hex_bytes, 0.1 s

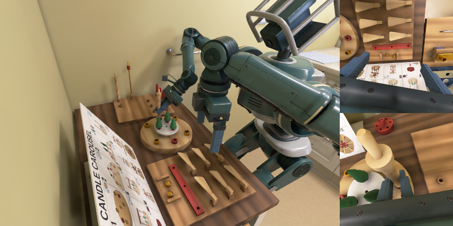R -43 496 767, -67 70 -26, -36 0 93, 15. L 106 325 399, 0 100 0, 15 0 -99, 110. Base. Camera 1388, 1 55 83, 100 -2 0

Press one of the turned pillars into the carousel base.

7ED7FB811800800800FFF800800800800800800000800800800
